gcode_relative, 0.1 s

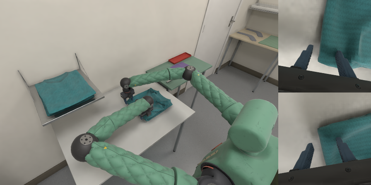R 882 22 49, -1 -9 -100, -7 -99 9, 53. L 672 32 47, 20 -9 -98, -7 -99 8, 53. Base. Camera 127 569 990, 56 -49 -67, -66 -75 0

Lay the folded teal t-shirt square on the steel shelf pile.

T1 G91 G1 X0.3 Y-1.1 Z-5.8
T2 G91 G1 X0.2 Y-0.9 Z-6.0
